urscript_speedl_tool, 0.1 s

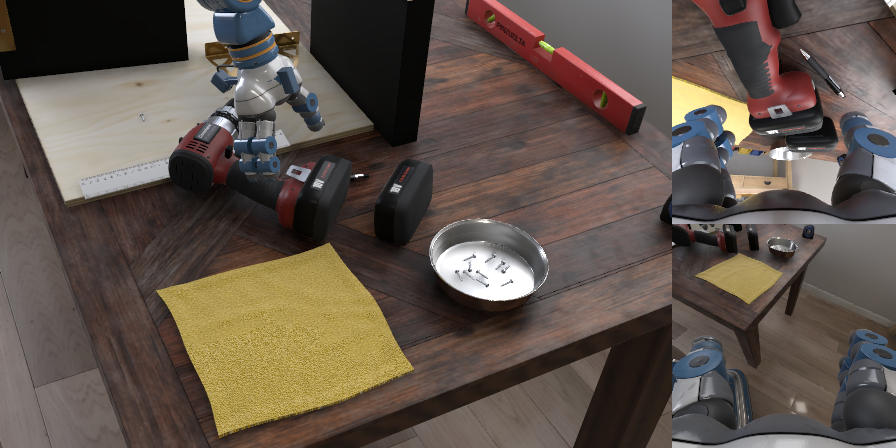R -162 599 301, 58 49 66, 78 -10 -61, 115, tips 0 -72 116, 15 70 117, -15 70 117. L -35 677 942, 34 92 -20, 51 0 86, 107, tips 0 66 117, 15 -64 118, -15 -64 118. Camera 1546, 3 66 75, 100 -4 0

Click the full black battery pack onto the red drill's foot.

speedl(in_tool([0.000, 0.000, 0.000, 0.00, 0.00, 0.00]), a=5) # right
rq_move(0) # right
set_thumb([0.000, 0.000, 0.000]) # right
set_index([0.000, 0.000, 0.000]) # right
set_middle([0.000, 0.000, 0.000]) # right
speedl(in_tool([-0.006, -0.025, 0.008, -0.04, 0.57, -0.37]), a=5) # left
rq_move(56) # left
set_thumb([0.000, -0.033, -0.002]) # left
set_index([0.000, 0.031, -0.003]) # left
set_middle([0.000, 0.036, -0.003]) # left
